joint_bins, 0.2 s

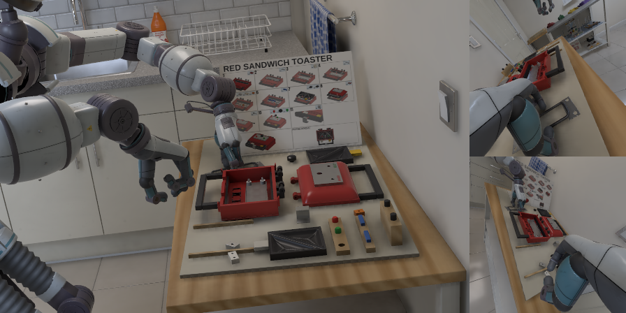R joints 97 93 -72 133 90 -51 -2, 516 -342 181, 0 0 -100, 75 67 0, 3, tips 24 41 134, 27 75 135, 9 54 93. L joints 103 65 -95 113 97 -41 -33, 612 201 12, 0 -2 -100, -31 95 -2, 26, tips 24 -26 133, 25 -90 135, 9 -55 93. Torso joints 435. Base. Camera 740 -1639 754, -6 93 -35, 99 2 -11

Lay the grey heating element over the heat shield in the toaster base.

128 128 128 128 128 128 128 7 128 128 128 128 128 128 128 128 128 130 128 124 128 129 130 127 57 128 128 128 128 128 128 128 128 128 128 128 128 128
